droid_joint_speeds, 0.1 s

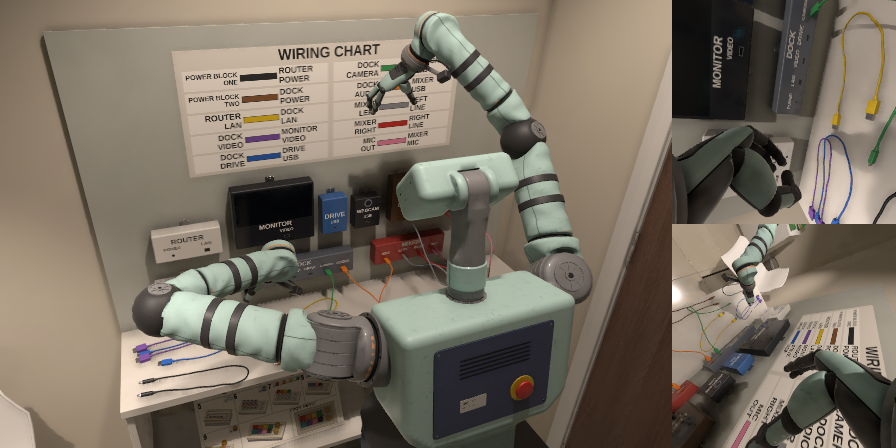R joints 141 44 -68 49 144 -117 -1, 535 -81 606, 44 -29 -85, 27 94 -19, 81, tips 13 -10 103, 18 89 104, 3 90 105. L joints 77 84 -67 132 77 -105 84, 487 320 181, 8 54 -84, -99 15 0, 2, tips 15 -29 88, 15 -50 89, 5 -37 62. Torso joints 204. Base. Camera -505 451 921, 82 -31 -48, -35 -94 1

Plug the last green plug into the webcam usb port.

[0.00, 0.00, 0.00, -0.01, 0.00, 0.00, 0.00, 0.00, 0.000, 0.000, 0.000, 0.000, 0.000, 0.000, 0.000, 0.000, 0.000, -0.33, -0.43, -0.27, -0.27, -0.38, -0.27, 0.65, 0.98, 0.006, -0.053, -0.021, 0.011, 0.051, -0.021, 0.000, 0.001, -0.018, 0.000, 0.000, 0.000, 0.00]
